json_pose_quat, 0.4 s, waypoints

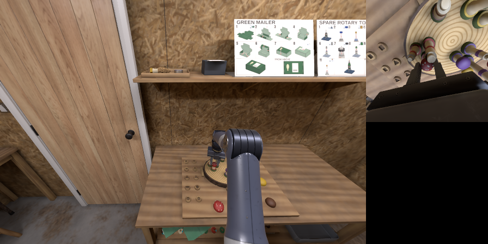R 611 -70 114, -1 0 -100, -25 -97 0, 32. Base. Camera 32 152 760, 87 -1 -49, -1 -100 0
{"arm": {"position": [0.611, -0.070, 0.114], "rotation": [0.000, 0.992, -0.127, -0.004], "gripper": 0.032}, "base": [0.000, 0.000, 0.000]}

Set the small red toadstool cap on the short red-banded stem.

{"arm": {"position": [0.611, -0.070, 0.107], "gripper": 0.000}}
